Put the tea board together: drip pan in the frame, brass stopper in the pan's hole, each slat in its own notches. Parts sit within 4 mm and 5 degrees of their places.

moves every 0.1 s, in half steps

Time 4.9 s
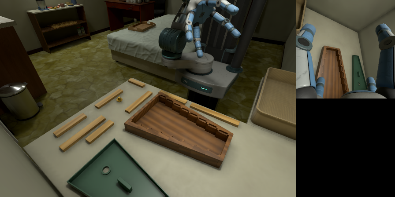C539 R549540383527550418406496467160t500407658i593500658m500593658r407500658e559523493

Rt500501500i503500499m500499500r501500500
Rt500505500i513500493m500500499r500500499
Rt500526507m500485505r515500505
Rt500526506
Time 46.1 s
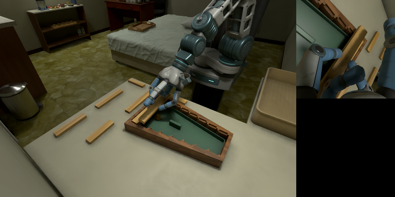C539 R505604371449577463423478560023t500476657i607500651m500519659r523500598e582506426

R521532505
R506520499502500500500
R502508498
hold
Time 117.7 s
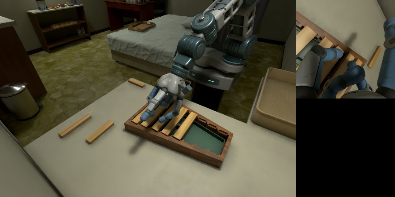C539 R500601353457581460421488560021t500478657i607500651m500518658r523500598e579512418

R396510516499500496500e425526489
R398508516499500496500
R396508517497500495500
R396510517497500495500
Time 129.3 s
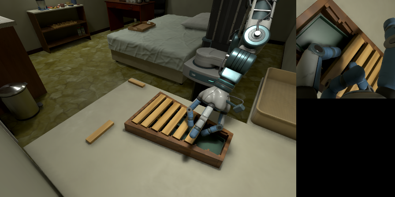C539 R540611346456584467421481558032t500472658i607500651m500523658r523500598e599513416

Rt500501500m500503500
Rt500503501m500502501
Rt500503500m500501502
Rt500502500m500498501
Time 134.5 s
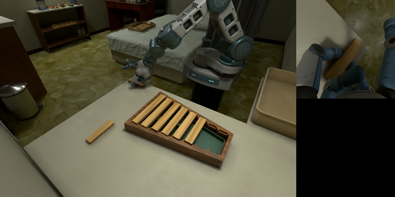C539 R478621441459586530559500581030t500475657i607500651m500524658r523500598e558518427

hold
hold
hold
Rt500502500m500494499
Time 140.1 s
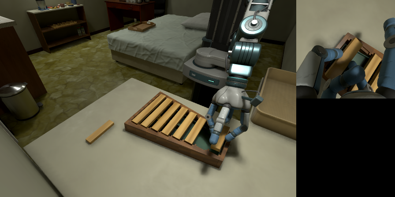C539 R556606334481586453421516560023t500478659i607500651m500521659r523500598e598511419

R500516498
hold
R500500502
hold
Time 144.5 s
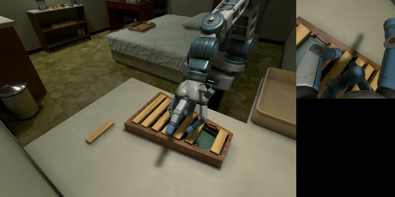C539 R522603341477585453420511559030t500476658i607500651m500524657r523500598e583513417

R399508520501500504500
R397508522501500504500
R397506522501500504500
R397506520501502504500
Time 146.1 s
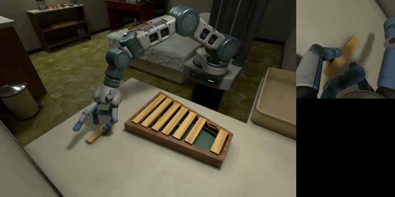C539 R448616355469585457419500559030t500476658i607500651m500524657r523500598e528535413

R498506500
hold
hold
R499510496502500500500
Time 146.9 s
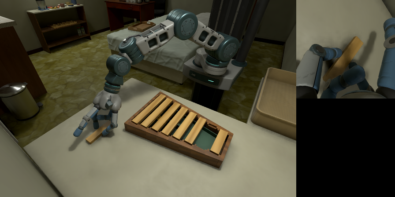C539 R447621354468585458420499559030t500476658i607500651m500524657r523500598e527538412

hold
hold
hold
Rt500502500m500494500
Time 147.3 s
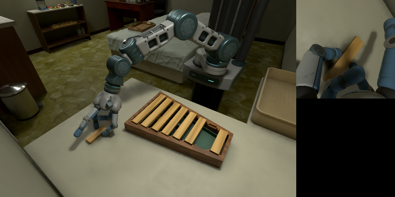C539 R447621354468585458420499559030t500476658i607500651m500524657r523500598e526539412

hold
hold
Rt500502499m500494500
Rt500503499m500493500
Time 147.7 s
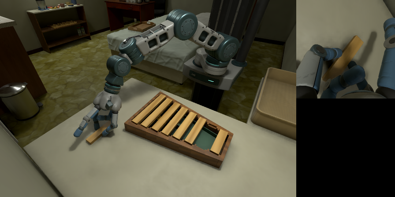C539 R447621354468585458420499559025t500476658i607500651m500520658r523500598e526538412

Rt500505498
Rt500506498m500491498
Rt500507497m500490495
Rt500508497m500493496
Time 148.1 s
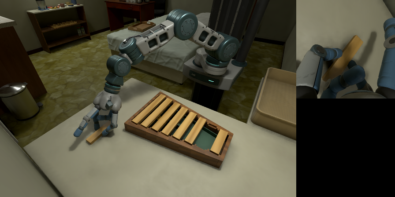C539 R447621354468585458420499560023t500477658i607500651m500519660r523500598e526538412

hold
hold
R500500500
hold
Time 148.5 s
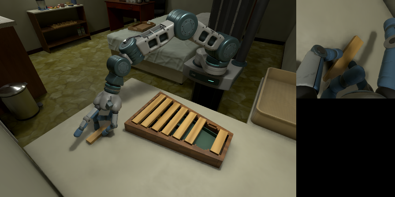C539 R447621354468585458420499559024t500478657i607500651m500521659r523500598e527538412

hold
R500498500
R500494500
R500492500
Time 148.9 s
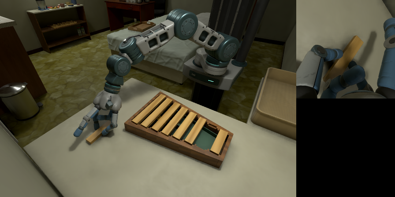C539 R447621354468585458420499559024t500479657i607500651m500521659r523500598e527538412

R500486500
R500482500
R500486500
hold
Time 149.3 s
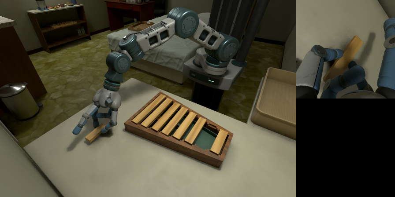C539 R447618354468585458420499559024t500479657i607500651m500521659r523500598e527537412

hold
hold
R502482500
R504464501
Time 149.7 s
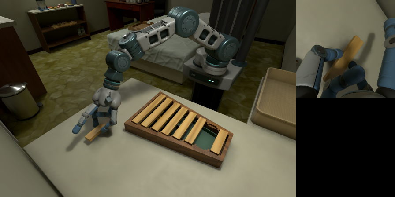C539 R447615354468585458420499559024t500479657i607500651m500521659r523500598e527536412

R519446498
R536438496e542470503
R561446491
R580464489502500500500
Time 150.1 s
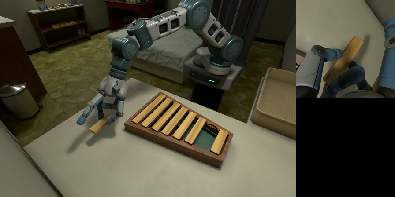C539 R457604353468585458420499559024t500479657i607500651m500521659r523500598e536529413

R589482489
R591494488502502500500
R593498488
R593500488
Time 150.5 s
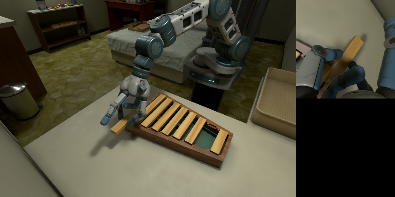C539 R477603350467585459420498560024t500479657i607500651m500521659r523500598e553522413

R592500490
R593500488502500500500
R593500488
R593500488
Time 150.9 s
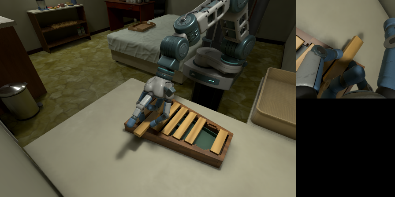C539 R497603348467585459420498560024t500479657i607500651m500521659r523500598e568517414

R593500488502502500500
R593500488e569490511
R593500488
R593500488
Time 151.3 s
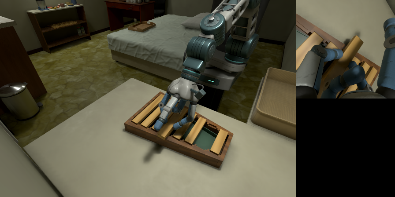C539 R517603345466585460421497561024t500479657i607500651m500521659r523500598e582514417

R591500488
R593500488502502500500
R593500488
R589504489
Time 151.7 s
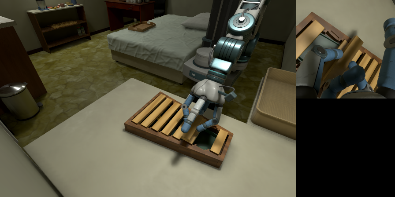C539 R537603342465585460421496562024t500479657i607500651m500521659r523500598e594511419

R574512490
R559516493
R538522494
R519522498502500500500
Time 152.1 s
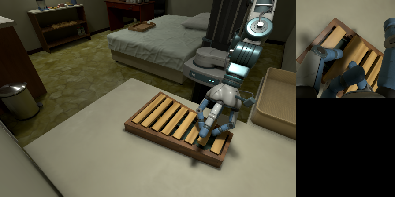C539 R548607341465585461421496562024t500479657i607500651m500521659r523500598e600511419

R506514499
hold
R500500500
hold
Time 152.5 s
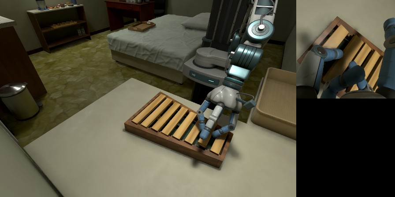C539 R549608341465585461421496562024t500479657i607500651m500521659r523500598e601512418

hold
hold
R496502501
R494506499
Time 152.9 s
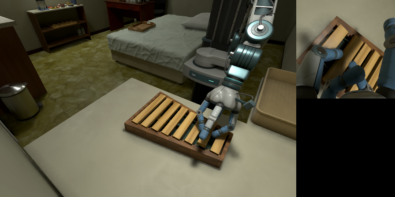C539 R548608341465585461421496562024t500479657i607500651m500521659r523500598e600512418

R501506496
R510502492
R505500497500502498500
R498500502503502497500
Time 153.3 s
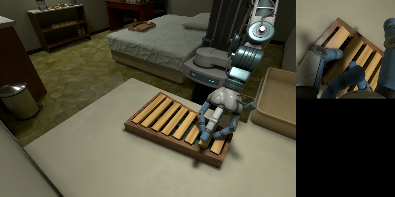C539 R549609340465586462422496562024t500479657i607500651m500521659r523500598e600513417

R493502503
R498504500
R498504498
R497502495
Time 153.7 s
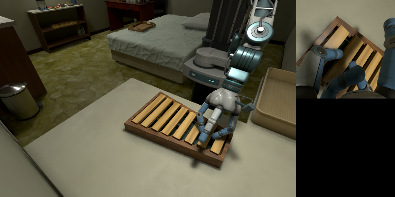C539 R548610340466586463422496562024t500479657i607500651m500521659r523500598e599513416

R497502497498500502500
R500502502497500503500
R502500502497500503500
R502502502498500502500
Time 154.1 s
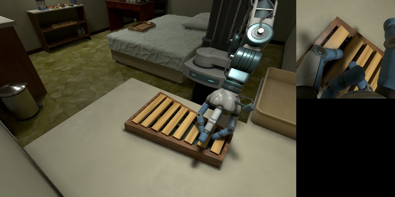C539 R548610340465585461422496562024t500479657i607500651m500521659r523500598e600513416

hold
hold
Rt500495500m500504499
Rt500493500m500506499
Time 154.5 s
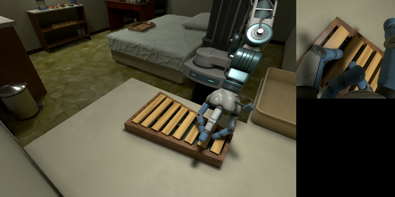C539 R548610340464585461422496562025t500478657i607500651m500522659r523500598e600513417

Rt500490500
R500500500t500489501m500506499
Rt500489503
Rt500489505m500508501
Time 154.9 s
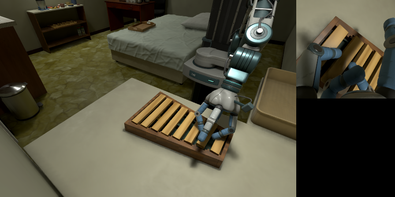C539 R547610340464585461422496563027t500475655i607500651m500521655r523500598e600513417

Rt500495505m500509504
Rt500499504m500505503
Rt500499504m500502503
Rm500500502
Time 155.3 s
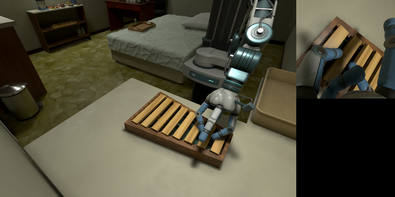C539 R548610340464585461422496562025t500478659i607500651m500522657r523500598e600513417

Rt500495502m500499502
Rt500494500
Rt500492498m500500501
R502500500t500492498m500502501
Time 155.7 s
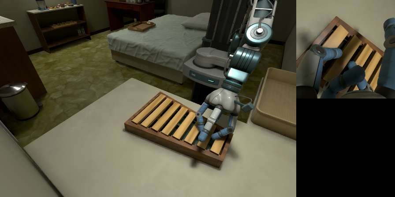C539 R548610340464585461422496562025t500476657i607500651m500520658r523500598e600513417

R506494508t500492497m500504500
R513490515t500493499m500507500
R518488518t500495502
R517482516t500501504m500507500
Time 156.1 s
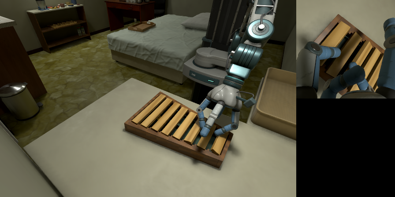C539 R550607343464585461422496562034t500472655i607500651m500525657r523500598e602511420

R513472513t500506503m500503501
R508464510t500506501m500498500
R504462509t500504500m500496500
R505468507m500496500
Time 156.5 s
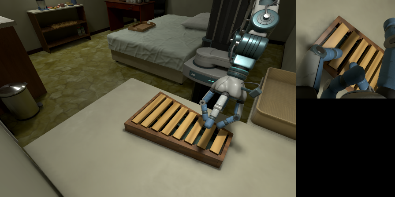C539 R552600345464585461422496562028t500477658i607500651m500524658r523500598e605509425

hold
R500496500
Rm500499500
hold
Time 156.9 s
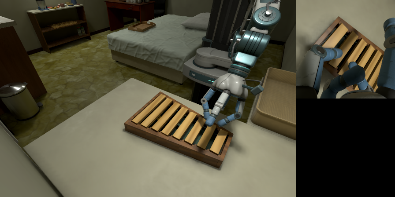C539 R552599345465585461422496562026t500477658i607500651m500522658r523500598e605508426

R500486500t500478500i446500509m500523500r472500543
R500462502498500500500t500470500i450500507m500535500r427500558
R497436512496500499500t500462500i469500503m500541500r418500553
R492418527494500501500t500458499i508500497m500543499r418500527
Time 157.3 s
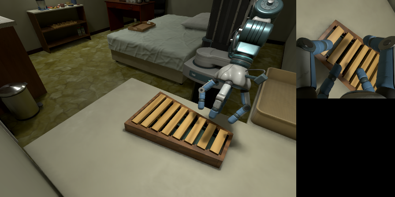C539 R552589347465584459422497562093t500444658i564500658m500556659r461500655e607506430

R488416544494500501500t500458499i530500498m500542499r433500506
R486426562494500501500t500472500i523500501m500528500r460500501
R483442566i516500499m500518498r477500498
R486458552498500500500t500495499m500507499r490500498
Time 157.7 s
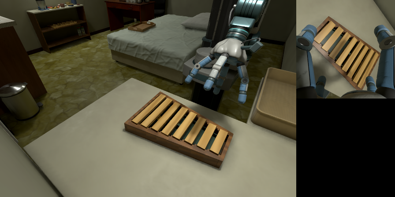C539 R549574360464582456422499562160t500409658i591500658m500591658r411500658e613503444

R491476533498500500500t500497499
R496492516i502500500
hold
hold
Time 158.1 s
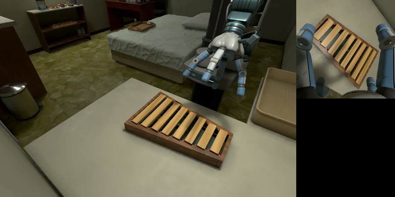C539 R548572363464582455422500562160t500406657i594500658m500593658r406500657e615503447

hold
hold
hold
hold
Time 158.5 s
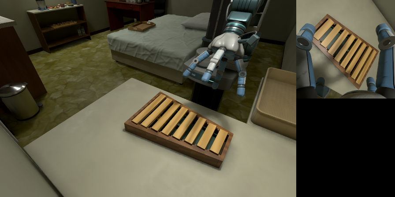C539 R548572362464582455422500562160t500406657i594500658m500593658r406500657e615503447

hold
hold
hold
hold
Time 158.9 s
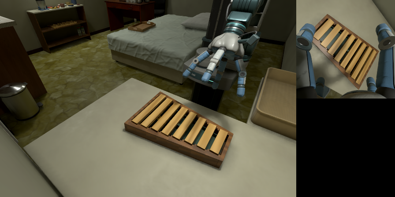C539 R548572362464582455422500562160t500406657i594500658m500593658r406500657e615503447

hold
hold
hold
hold
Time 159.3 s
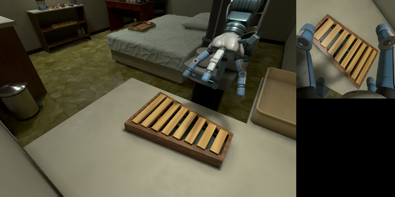C539 R548572362464582455422500562160t500406657i594500658m500593658r406500657e615503447

done
